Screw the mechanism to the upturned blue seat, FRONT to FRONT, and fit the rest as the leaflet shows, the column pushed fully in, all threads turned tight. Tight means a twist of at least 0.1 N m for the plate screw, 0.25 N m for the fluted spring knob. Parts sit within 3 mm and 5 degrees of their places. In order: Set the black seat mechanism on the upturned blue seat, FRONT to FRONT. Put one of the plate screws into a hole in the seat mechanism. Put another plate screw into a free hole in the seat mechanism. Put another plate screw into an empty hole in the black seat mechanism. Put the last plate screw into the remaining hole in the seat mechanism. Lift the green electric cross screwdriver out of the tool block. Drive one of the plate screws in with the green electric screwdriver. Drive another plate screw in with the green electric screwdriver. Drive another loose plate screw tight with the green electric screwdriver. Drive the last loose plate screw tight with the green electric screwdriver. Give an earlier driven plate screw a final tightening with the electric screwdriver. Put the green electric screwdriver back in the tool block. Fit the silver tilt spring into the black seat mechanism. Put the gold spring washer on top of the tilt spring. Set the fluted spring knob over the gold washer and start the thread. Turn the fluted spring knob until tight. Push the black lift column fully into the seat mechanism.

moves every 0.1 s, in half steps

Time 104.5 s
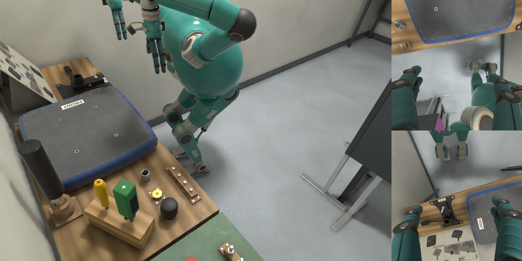C543 R423618528500600500538500408126t500425646i512574647m488574647e397578596 L467618468500600500462500592126t500575645i512426647m488426647e538579453

hold
R500496500e495506495 L500496500e496504489
R502482500e487512486 L502482500e489508474
R502468500500500502500e488508480 L502468500e483500464
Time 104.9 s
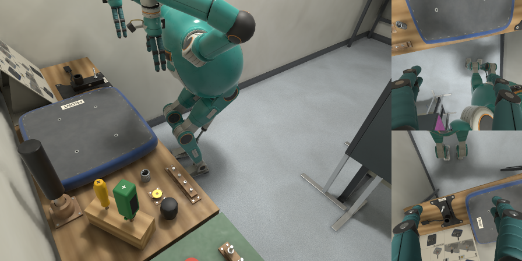C543 R423615528500600500538500408126t500425646i512574647m488574647e396579595 L468615468500600500462500593126t500575645i512426647m488426647e537580451

R500456502e492496479 L502456500500500502500e482488469
R500444502e499486482 L500446502e483476477
R502448500e501478486 L500448502e487468486
R502454500e504474491 L502454500e495462493
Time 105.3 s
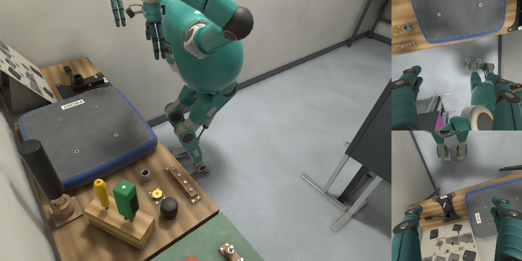C543 R424603529499600500538500408126t500425646i512574647m488574647e395576591 L468604468499600500462500592126t500575645i512426647m488426647e534575446

R500456500500500502500e505472495 L500456500498500500500e500458498
R500458500e505472495 L500458500e502454502
R502460500e506472497 L500458500e505450505
R500462500e506474499 L500462500e507448507
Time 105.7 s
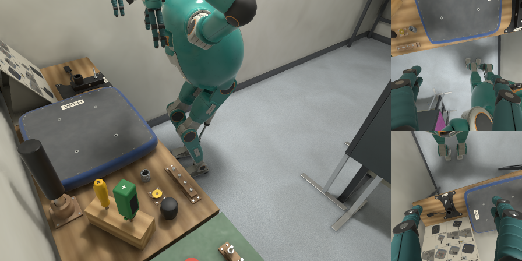C543 R424594529498600500538501408126t500425646i512574647m488574647e397569590 L468594468499600499462501592126t500575645i512426647m488426647e534565446

R498470500500500498500e506476501 L498470500e510448508
R496484499e505480507 L496482499502500498500e507454507
R496500499502500498500 L496496499e500476502
hold
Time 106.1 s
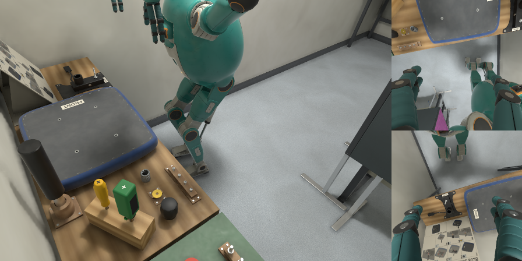C543 R423591529500600501538500408126t500425646i512574647m488574647e398565591 L467592468501600500462501592126t500575645i512426647m488426647e535555447

R498502498 L498502500
hold
hold
hold
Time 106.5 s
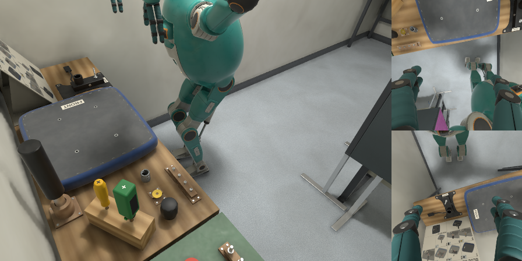C543 R423591528500600500538500408126t500425646i512574647m488574647e398566590 L467592468500600500462500592126t500575645i512426647m488426647e535556447

B503504502
B507511505
B511517508
L500502492 B515523510
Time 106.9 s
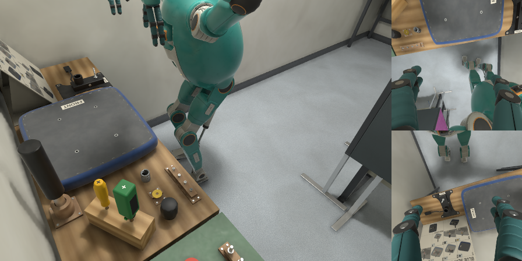C543 R423591521500600500540500408126t500425646i512574647m488574647e396566584 L468591461500600499460501592126t500575645i512426647m488426647e536556443

B518528512
B521532514
B522533515
B522533515
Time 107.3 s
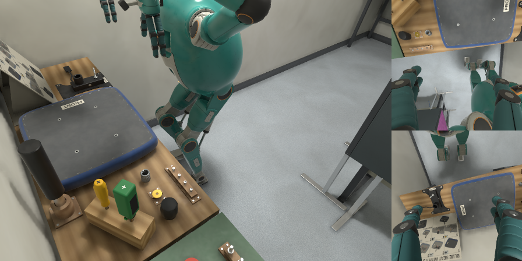C543 R422591500500600500544501410126t500425646i512574647m488574647e393566564 L470592443500600500456500590126t500575645i512426647m488426647e538556428

B521532515
B519530514
B516526512
B513521509
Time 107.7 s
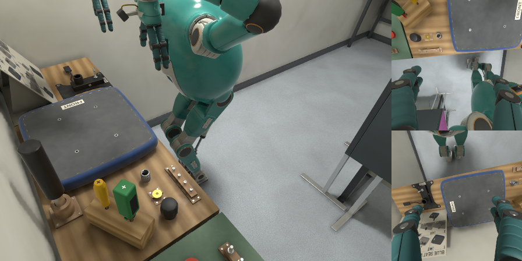C543 R422591482500600501547501412126t500425646i512574647m488574647e391566543 L472592426500600500453500588126t500575645i512426647m488426647e542556414

B510515507
B506508504
hold
hold
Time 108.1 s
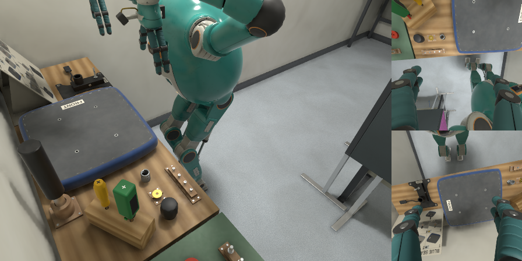C543 R422591477500600501548501412126t500425646i512574647m488574647e390566536 L473592422500600500452500588126t500575645i512426647m488426647e543556409

hold
hold
hold
hold
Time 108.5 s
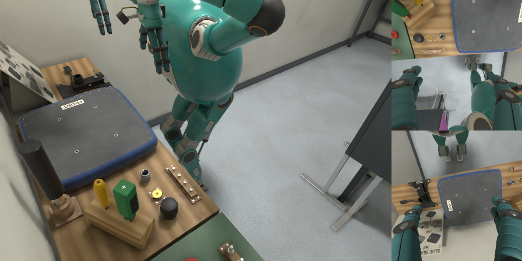C543 R422591478500600500548501412126t500425646i512574647m488574647e390566537 L473592423500600500452500588126t500575645i512426647m488426647e543556410

hold
hold
R483526517t500507500i500493500m500493500e484494536
R464554535500498500500t500512500i500488500m500488500e471490571
R452566550t500511500i500489500m500489500e468492587
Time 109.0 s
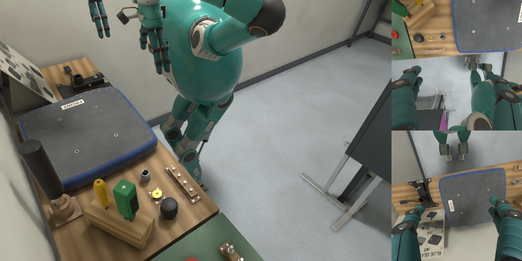C543 R418597481499600500549501413118t500432646i512567647m488567647e387565544 L473592423500600500452500588126t500575645i512426647m488426647e543556410

R449570552500496500500t500509499i500490499m500490499e470498591
R447574553t500507500i500489500m500489500e471516583
R447574553500496498500t500506500i500489500m500489500e473536572
R447572553t500506500i500495500m500495500
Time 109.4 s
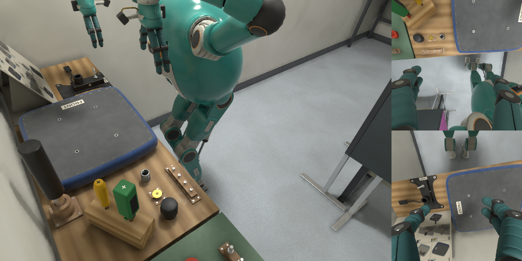C543 R407613493500600500551500414095t500442646i512554647m488554647e380568562 L473592423500600500452500588126t500575645i512426647m488426647e543556410

R447570553500496500500t500507500i500496500m500496500
R447572555500496502500t500501500
R447572553500496502500t500510501i500488500m500488500
R449572552500496500500t500502500i500499500m500499500
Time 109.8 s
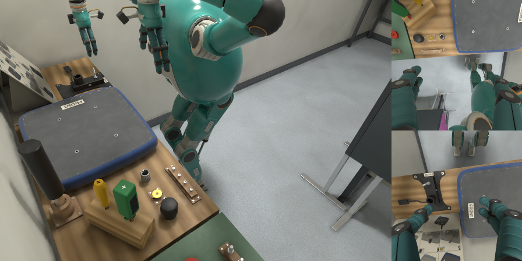C543 R395629505500600500554500416084t500447646i512548647m488548647e377578578 L473591423500600500452500588126t500575645i512426647m488426647e543556410

R449572552500496500500t500504500i500497500m500497500
R447572553t500499499i500504500m500504500
R447574553500496500500
R448574550500496500500
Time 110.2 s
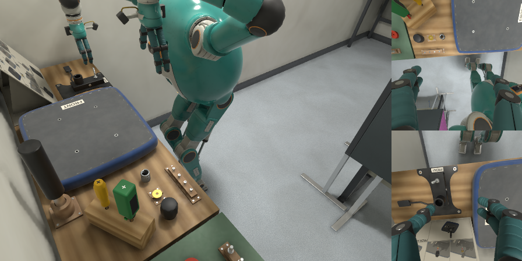C543 R383646517500600500556500417080t500450646i512548647m488548647e377587592 L473591423500600500452500588126t500575645i512426647m488426647e543556410

R450574548500496500500
R457570543
R464564537500498502500
R474556525
